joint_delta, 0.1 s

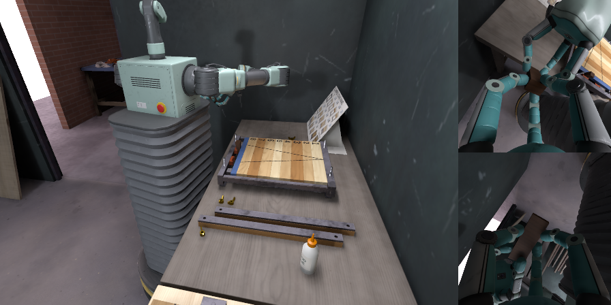R joints 86 37 -93 102 -79 58 24, 469 -9 215, -12 70 -71, -98 -21 -4, 27, tips 0 -28 146, 12 13 143, -13 13 143. L joints 77 44 -76 119 -110 62 -48, 468 32 249, 17 -69 -70, -31 -71 63, 23, tips 0 19 146, 17 -10 146, -16 -10 147. Torso joints 431. Base. Camera -818 -738 663, 78 40 -48, 44 -90 -3

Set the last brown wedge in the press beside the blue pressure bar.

R500500500500500500501498t500499500i500501500m500501500 L500501500501501500500485t500490496i490505495m510510494 B500500500
